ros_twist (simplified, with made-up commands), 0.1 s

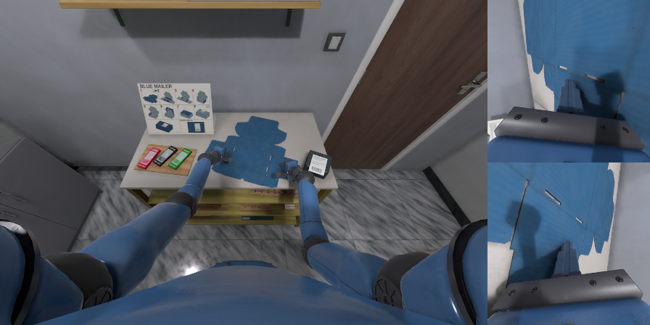R 655 -213 817, 76 27 -59, 56 20 80, 0. L 747 99 816, 71 -37 -59, -52 28 -81, 0. Base. Head 0 55. Camera 98 1 1629, 58 0 -82, 0 -100 0

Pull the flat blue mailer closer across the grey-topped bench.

right_twist: {linear: {x: -0.031, y: 0.008, z: -0.013}, angular: {x: 0.01, y: -0.05, z: 0.08}}
right_gripper: {position: 0.000}
left_twist: {linear: {x: -0.061, y: 0.008, z: -0.003}, angular: {x: -0.04, y: -0.03, z: 0.09}}
left_gripper: {position: 0.000}
cmd_vel: {linear: {x: 0.000, y: 0.000}, angular: {z: 0.00}}
head: {pan: 0.00, tilt: 0.00}
